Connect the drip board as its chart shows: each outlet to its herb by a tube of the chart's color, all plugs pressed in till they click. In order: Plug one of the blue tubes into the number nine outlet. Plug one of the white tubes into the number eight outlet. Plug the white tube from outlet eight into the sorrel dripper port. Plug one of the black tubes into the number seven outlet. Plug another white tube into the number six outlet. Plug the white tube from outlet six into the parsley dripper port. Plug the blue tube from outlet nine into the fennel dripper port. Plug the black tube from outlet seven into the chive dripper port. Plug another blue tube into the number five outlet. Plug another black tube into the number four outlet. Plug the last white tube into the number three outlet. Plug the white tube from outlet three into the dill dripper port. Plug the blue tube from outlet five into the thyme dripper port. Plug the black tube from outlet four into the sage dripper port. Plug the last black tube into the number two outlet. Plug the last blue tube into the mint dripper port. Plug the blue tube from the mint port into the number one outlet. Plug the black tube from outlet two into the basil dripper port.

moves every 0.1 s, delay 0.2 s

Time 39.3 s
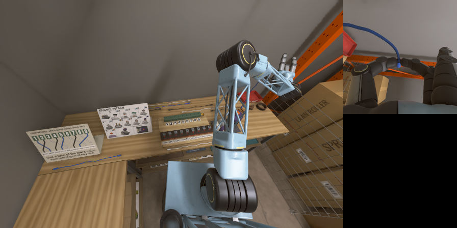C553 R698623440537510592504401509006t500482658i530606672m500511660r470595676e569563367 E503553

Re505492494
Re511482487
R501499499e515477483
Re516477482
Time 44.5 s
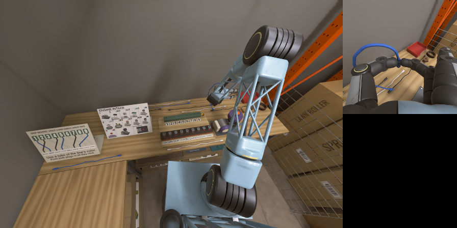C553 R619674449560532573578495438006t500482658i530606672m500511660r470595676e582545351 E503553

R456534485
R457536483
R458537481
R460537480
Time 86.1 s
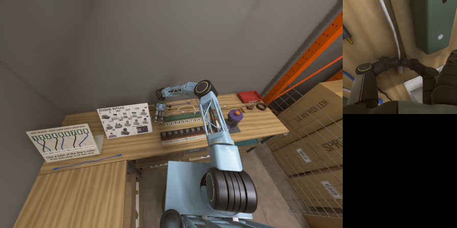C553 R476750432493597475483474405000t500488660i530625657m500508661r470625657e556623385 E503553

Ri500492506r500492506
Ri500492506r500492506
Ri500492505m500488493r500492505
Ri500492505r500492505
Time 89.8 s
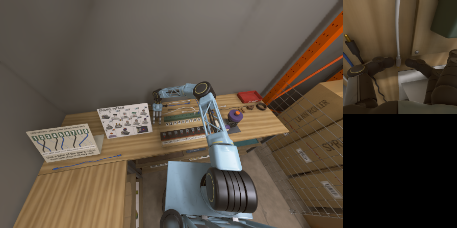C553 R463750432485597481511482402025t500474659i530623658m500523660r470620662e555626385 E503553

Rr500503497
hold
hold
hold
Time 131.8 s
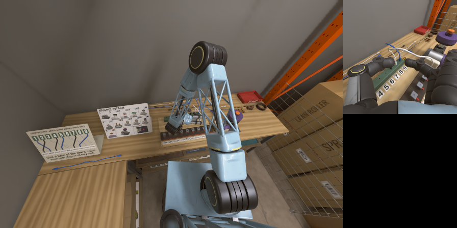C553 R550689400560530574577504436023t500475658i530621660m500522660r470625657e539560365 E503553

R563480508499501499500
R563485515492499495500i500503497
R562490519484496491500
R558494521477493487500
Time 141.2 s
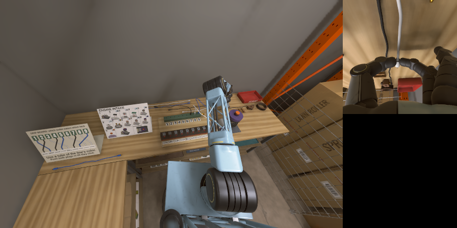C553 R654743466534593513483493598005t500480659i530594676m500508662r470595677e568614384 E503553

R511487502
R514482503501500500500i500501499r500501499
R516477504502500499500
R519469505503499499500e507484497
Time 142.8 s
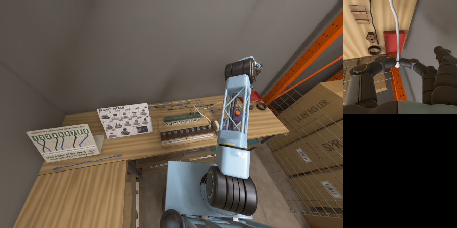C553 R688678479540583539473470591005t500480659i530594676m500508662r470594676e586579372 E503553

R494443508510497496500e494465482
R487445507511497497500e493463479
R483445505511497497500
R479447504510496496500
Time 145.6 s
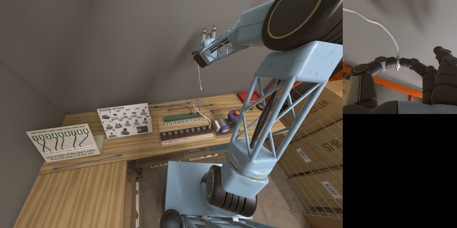C553 R569589473537510592475406521005t500480659i530594676m500508662r470594676e566516317 E503553

R439512484503501506500
R440516483503501506500
R441520483502501506500t500518489m500473480
R442524481502501506500t500519488m500472479e482512519
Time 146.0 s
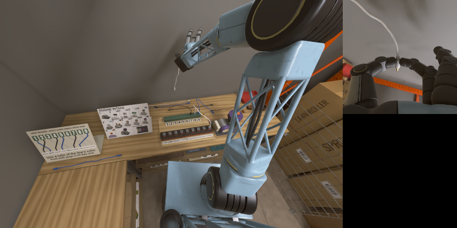C553 R542592467537510592484403517005t500480659i530594676m500508662r470594676e558516319 E503553

R444527479502501505500e482514521
R447530478502500505500
R450530478502500505500
R453528477502501504500
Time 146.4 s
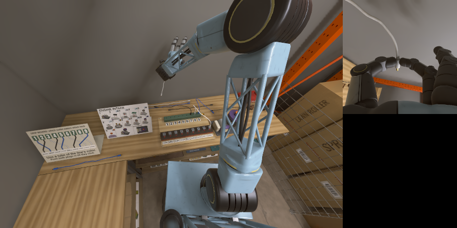C553 R517602458537511592493401514005t500480659i530594676m500508662r470594676e549521326 E503553

R458525478502501504500
R461521478501500503500t500518488m500473480
R465516479501500502500t500519488m500472479
R470511481501501502500t500517489i500499501m500475482r500499501
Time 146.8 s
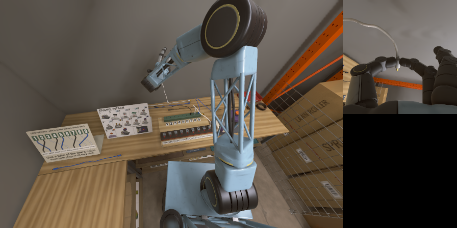C553 R496614448537510592500401511005t500480659i530594676m500508662r470594676e539527334 E503553

R475508483t500513492i500497502m500480487r500497502
R480507485500500501500t500510494i500496502m500485491r500496502
R482506486i500498501r500499501
R485506488i500501499r500501499
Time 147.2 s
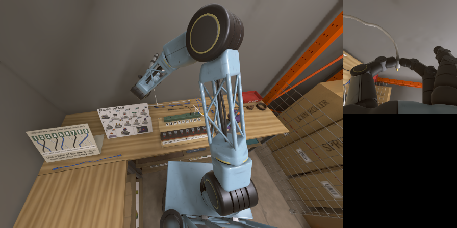C553 R483620439537510592503401510005t500480659i530594677m500508662r470593677e531531337 E503553

R487506490i500502499r500502499e493506505
R492503494
R496500497
R497499497
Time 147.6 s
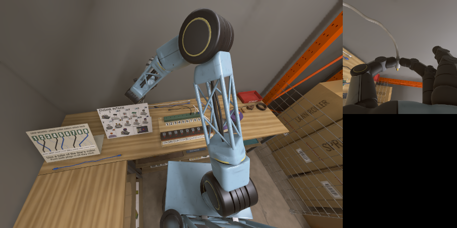C553 R476623434537511592503401510005t500480659i530592677m500508662r470592677e527534339 E503553

R496500497500500501500
R496500497
R497500498
hold
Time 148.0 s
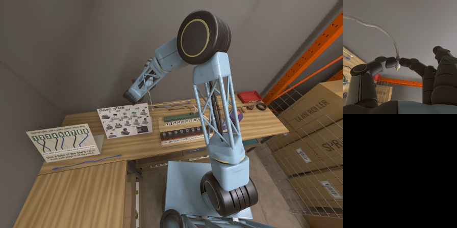C553 R474623433537511592504401510005t500480659i530593677m500508662r470593677e526534339 E503553

R500500499
hold
hold
hold
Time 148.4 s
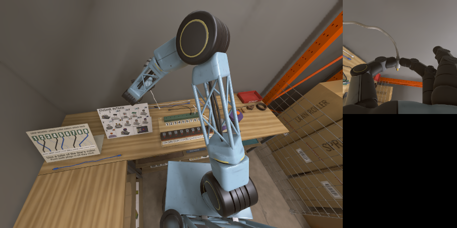C553 R473623432537511592504401510005t500480659i530593677m500508662r470593677e525534339 E503553

hold
hold
hold
hold
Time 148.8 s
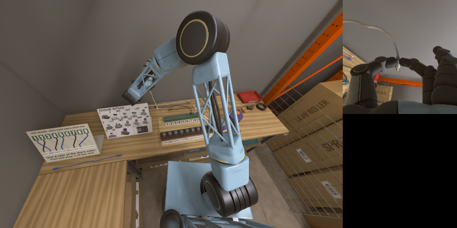C553 R473623432537511592504401510005t500480659i530593677m500508662r470593677e525534339 E503553

hold
hold
hold
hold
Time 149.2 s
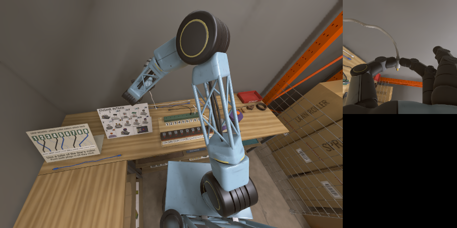C553 R473623432537511592504401510005t500480659i530593677m500508662r470593677e525534339 E503553

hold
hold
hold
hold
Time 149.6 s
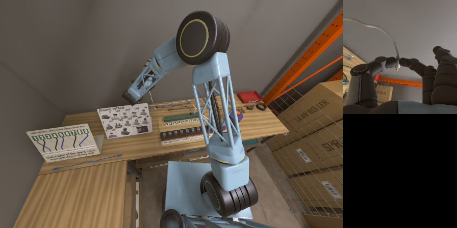C553 R473623432537511592504401510005t500480659i530593677m500508662r470593677e525534339 E503553

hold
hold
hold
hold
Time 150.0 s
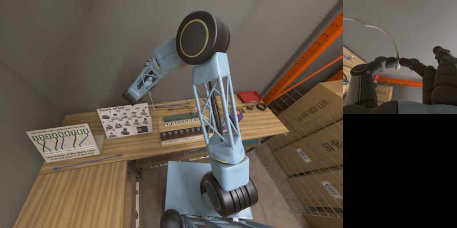C553 R473623432537511592504401510005t500480659i530593677m500508662r470593677e525534339 E503553

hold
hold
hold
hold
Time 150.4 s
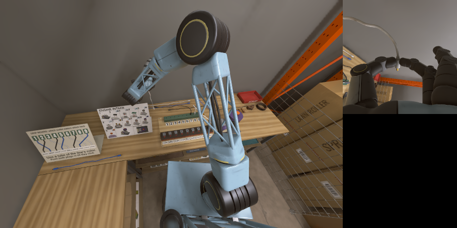C553 R473623432537511592504401510005t500480659i530593677m500508662r470593677e525534339 E503553

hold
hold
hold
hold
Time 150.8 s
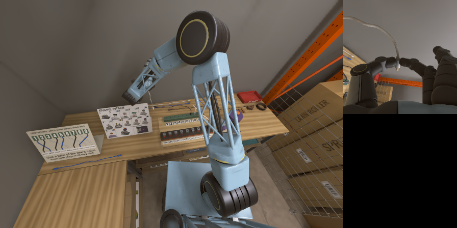C553 R473623432537511592504401510005t500480659i530593677m500508662r470593677e525534339 E503553

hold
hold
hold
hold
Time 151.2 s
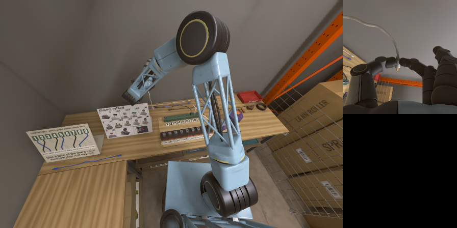C553 R473623432537511592504401510005t500480659i530593677m500508662r470593677e525534339 E503553

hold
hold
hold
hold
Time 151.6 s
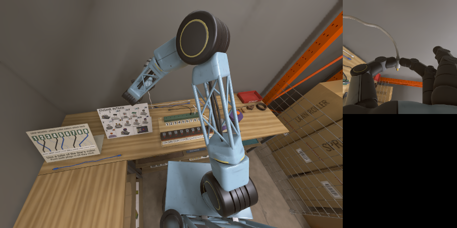C553 R473623432537511592504401510005t500480659i530593677m500508662r470593677e525534339 E503553

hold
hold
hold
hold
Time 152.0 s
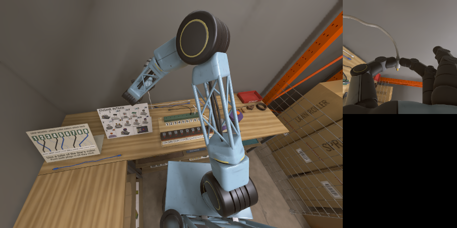C553 R473623432537511592504401510005t500480659i530593677m500508662r470593677e525534339 E503553

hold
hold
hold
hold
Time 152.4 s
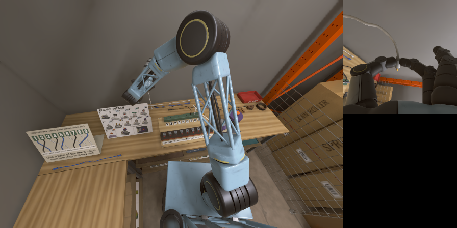C553 R473623432537511592504401510005t500480659i530593677m500508662r470593677e525534339 E503553

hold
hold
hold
R502512499
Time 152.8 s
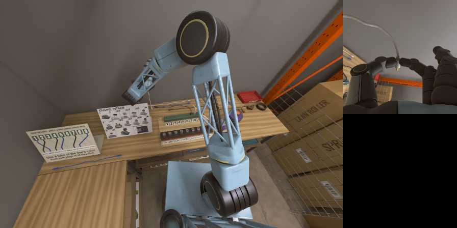C553 R473623432537511592504401510005t500480659i530593677m500508662r470593677e525534339 E503553

R505524499
R505525499
R504519499
R503513498
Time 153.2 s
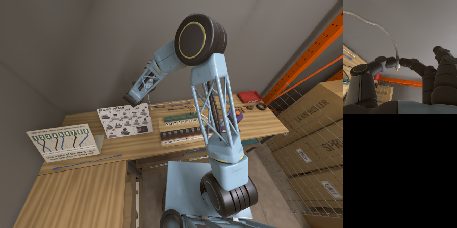C553 R474628432537511592504401510005t500480659i530593677m500508662r470593677e524537341 E503553

R502510499
R502508500
R503508500500501500500
R503509499
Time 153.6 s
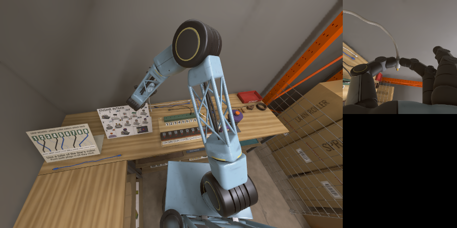C553 R475635431537511592504401510005t500480659i530593677m500508662r470593677e522540344 E503553

R503509500
R503508500
R505510500500501500500
R513519501499503500500
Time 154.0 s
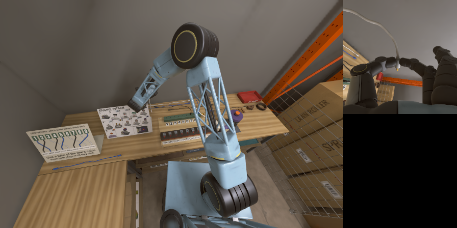C553 R476639431538511592504401510005t500480659i530593677m500508662r470593677e522542346 E503553

R522528502498505500500
R532535500498507500500e505519519
R538538496498508501500
R537540489499510504500
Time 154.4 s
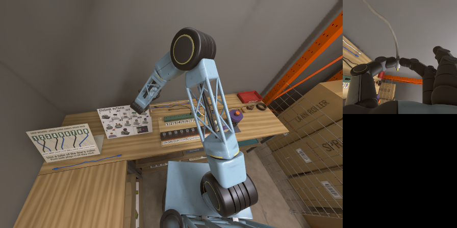C553 R482647431542512590504401511005t500480659i530593677m500508662r470593677e521546350 E503553

R533540481502511508500t500511494i500501499m500484490r500501499
R527539478508512516500t500513492m500481488
R524539479513513523500t500515491m500478485
R520538482517513526500t500517489i500501500m500475482r500501500e507533523
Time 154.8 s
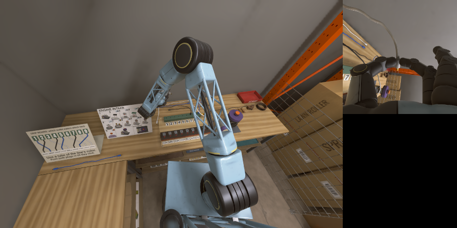C553 R498664427553515584512401510005t500480659i530593677m500508662r470593677e523556358 E503553

R516537485519512527500t500519488m500472479
R514536488520510527500
R514535489521509526500
R514535490521508526500
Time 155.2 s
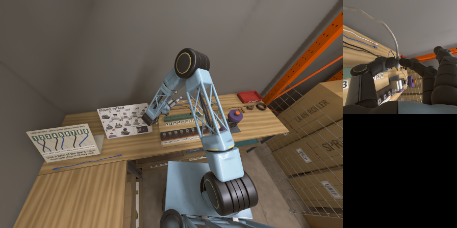C553 R507681418561518577547414483005t500480659i530595676m500508662r470595676e526569367 E503553

R514537491522507526500e513539519
R514539492522506526500
R515543493522506527500
R514547498520506524500e503543512
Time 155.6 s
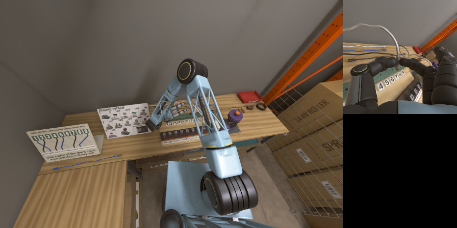C553 R513696414563519575572449452005t500480659i530595676m500508662r470595676e529585375 E503553

R514551505517505519500e484535505
R521544513511503512500e471516497
R534527520504501506500e484500496
R543512523e510493501
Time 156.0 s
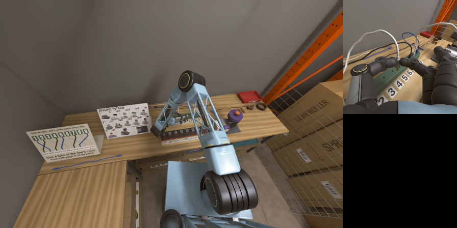C553 R519717413563518575577493437005t500480659i530595676m500508662r470595676e529604380 E503553

R545505522
R538503518
R528501513
R518500508
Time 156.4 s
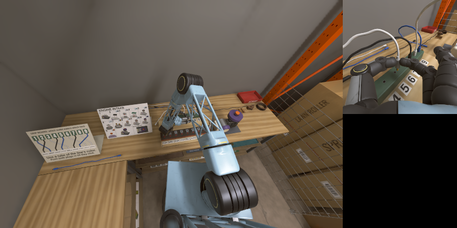C553 R536726422563518575577500436005t500480659i530595676m500508662r470595676e530604380 E503553

R508500504t500518488i500499500m500474481r500499500
Rt500514491i500497501m500479486r500497501
Rt500511493i500496502m500484490r500496502
Rt500510494i500498501m500485491r500498501
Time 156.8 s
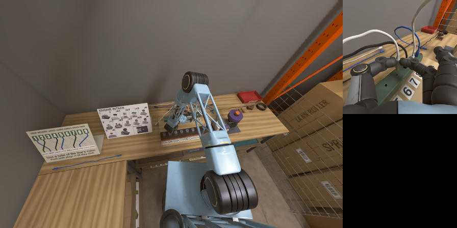C553 R544726427563519575577500436005t500480659i530594676m500508662r470594676e535602381 E503553

Ri500501500r500501500
Rr500502499
R499502499
R498508497
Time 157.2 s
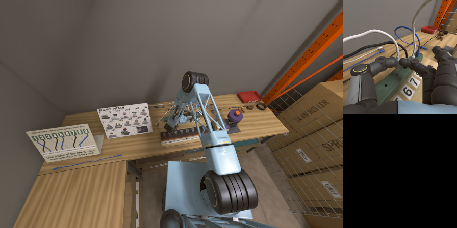C553 R544726427563519575577500436005t500480659i530592678m500508662r470592678e536602381 E503553

R498510496
R499507498
R500504500i500501499r500501500
R501504501
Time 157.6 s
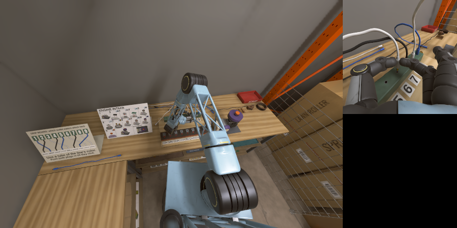C553 R544729426563519575577499436005t500480659i530593677m500508662r470593677e535605382 E503553

R501504501
R501503500
R501502500
R500502500
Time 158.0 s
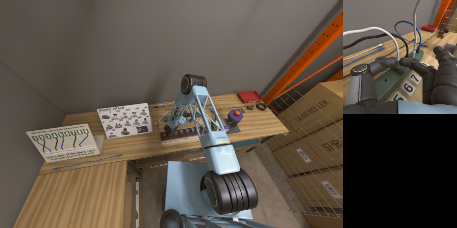C553 R544731426563519575577500436005t500480659i530594676m500508662r470594677e534607382 E503553

Rt500512493i500501500m500482489
Rt500513492m500480487
Rt500515490m500477484
R499501497t500517489m500474481
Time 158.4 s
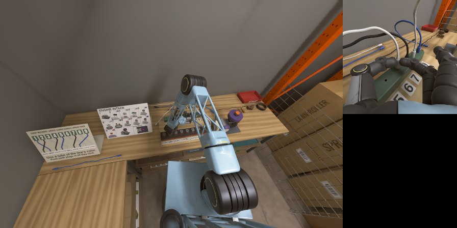C553 R544731426563519575577500436005t500480659i530594676m500508662r470594677e534607382 E503553

R496501493t500519488m500472479
R494501493
R496501495500500500500
R498503497
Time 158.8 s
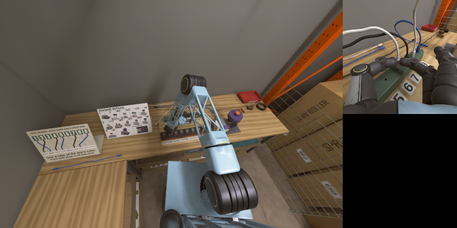C553 R543731425563519575577500436005t500480659i530595676m500508662r470594677e534607382 E503553

R500505499
R500507499
R500509499
R500509499
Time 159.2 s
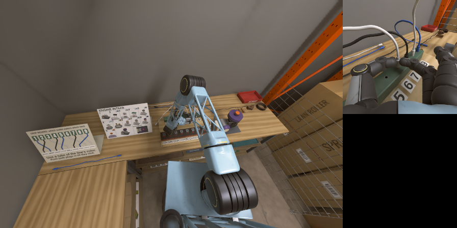C553 R542731425563518575577500436005t500480659i530595676m500508663r470594677e533608382 E503553

R500510499
R500508499
R500505499
R500504499
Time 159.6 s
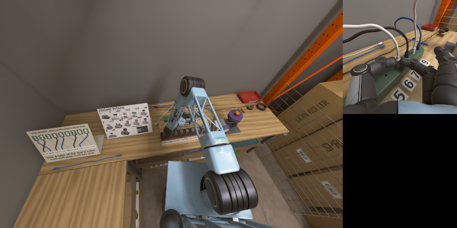C553 R543734425563518575577500436005t500480659i530595676m500508662r470594677e533611382 E503553

R500502499
hold
hold
R500500500t500510494m500484490
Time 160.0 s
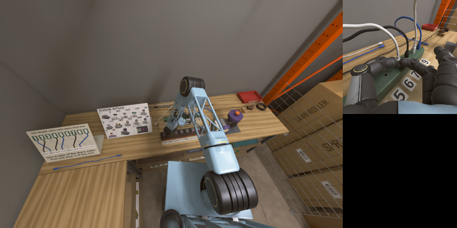C553 R543734425563518575577500436005t500480659i530595676m500508663r470594677e533610382 E503553

R500499500t500501500m500499500
Rt500499500m500501500
Rt500499500
R501499500t500498500m500501500
R499499499m500502500
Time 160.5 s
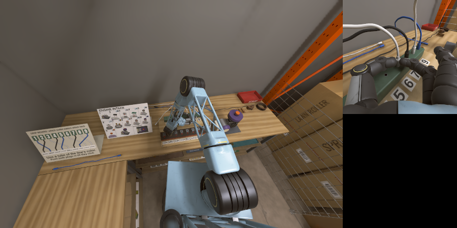C553 R542734424563519575577500436007t500479659i530595676m500509663r470594677e533610382 E503553

R492496490t500494500i500502499m500506500r500502499
R485491481t500493499i500515492m500510499r500516491
R481476478499500501500t500492499i500520489m500512498r500519489
R482461480498500502500t500492500i500520488m500512498r500519488
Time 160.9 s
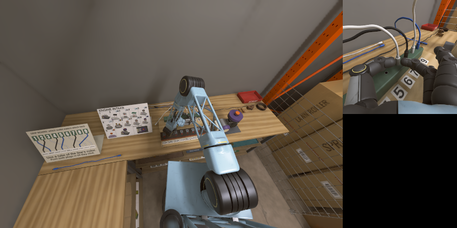C553 R540732421563519575577500436013t500476659i530596676m500513663r470595676e532609382 E503553

R487455487495501504500t500495500i500515489r500515489
R491455494491502507500t500499499i500509492m500504499r500512491
R492456498490502508500t500501499
R492457499489501509500t500503500i500505496r500504497
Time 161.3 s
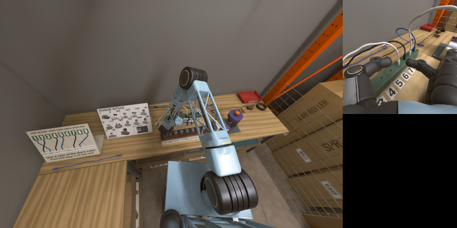C553 R533716414562526574577500436034t500468659i530620662m500525660r470618662e532594379 E503553

R491459500487501511500t500503500i500508493r500501499
R491459500486502511500
R492458500485502512500i500504497e540445468
R491457500484502514500r500502498
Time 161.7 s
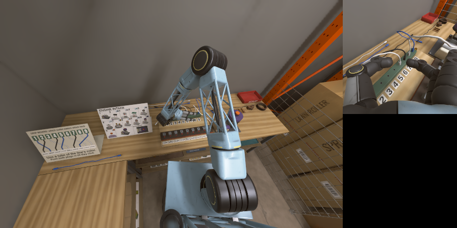C553 R529699414558547566576499434031t500471658i530623659m500526660r470624658e544567370 E503553

R491455501482502515500
R489453501480502516500
R486451501479502517500e543465461
R484452501479502518500e543478470
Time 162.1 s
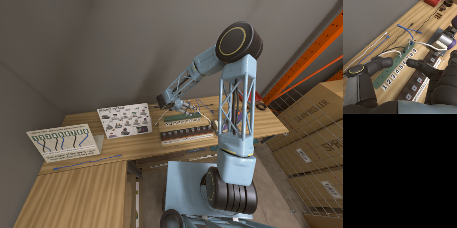C553 R525680413548572550574497433031t500472658i530625657m500526660r470622659e560545355 E503553

R482454502480502518500e540491481
R475457502479503519500
R468462500478504519500
R460471499478505519500
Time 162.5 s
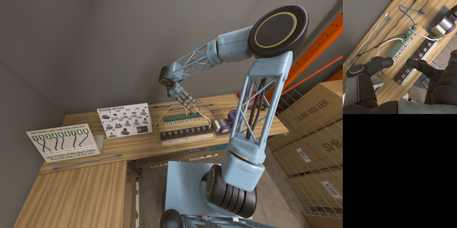C553 R517660412529593524572495431031t500472658i530625657m500526660r470622659e576534342 E503553

R453483498479505519500
R448502498479506518500
R448519497480507516500
R453537498482507513500
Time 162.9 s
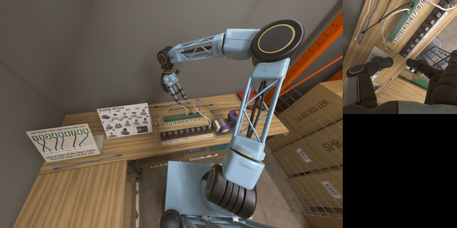C553 R498650410503600492569493428031t500472658i530625657m500526660r470622659e584543348 E503553

R461550497486506510500
R470559497491506506500
R476563498496506502500
R480565499499506500500
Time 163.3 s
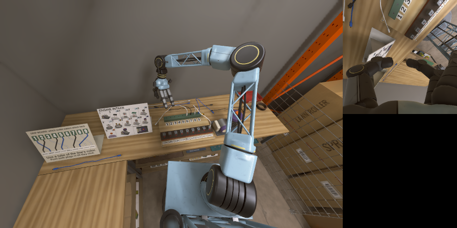C553 R479667408485594469563485424031t500472658i530625657m500526660r470622659e581564365 E503553

R483566499500506499500
R485566499500505499500
R485565498500504499500
R486564499501504499500
